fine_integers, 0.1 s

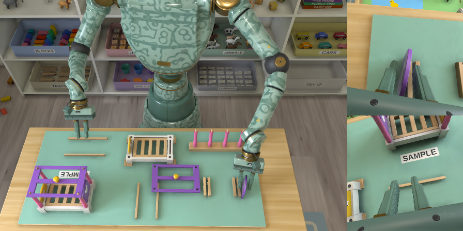R 509 -280 150, 57 9 -82, 14 -99 -1, 23. L 594 393 63, 57 -2 -82, -5 -100 -1, 28. Base. Camera 1188 224 1273, -59 -11 -80, -15 99 -2
50933,-27951,15018,-29398,-2101,-9296,2259,59446,39314,6317,29902,-806,9446,2789,0,0,0

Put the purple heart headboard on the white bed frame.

50935,-27954,15010,-29396,-2101,-9295,2258,59448,39357,6340,29838,-771,9464,271,-10,12,1
